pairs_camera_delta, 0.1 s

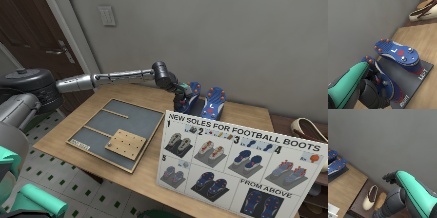R 462 -156 138, 3 71 70, 34 -67 66, 96, tips 15 -12 123, 21 106 124, 4 106 125, -13 107 122, -28 104 102. L 87 -18 585, 4 71 70, -74 49 -45, 14, tips 16 -26 106, 18 -67 106, 6 -44 74, -10 -40 65, -21 -39 59. Base. Head 20 39. Camera 555, -4 -71 -70

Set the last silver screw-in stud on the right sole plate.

R: position x=+0 y=+0 z=+0 | L: position x=-33 y=+1 z=-16 rotation rx=+0.0 ry=+0.3 rz=+0.4 grip=+1 thumb thumb_x=+1 thumb_y=+0 thumb_z=+0 index index_x=+0 index_y=+1 index_z=+0 middle middle_x=+0 middle_y=+0 middle_z=+1 ring ring_x=+0 ring_y=+0 ring_z=+1 little little_x=+0 little_y=+0 little_z=+1 | base forward=+0 left=+0 turn_left=+0.0
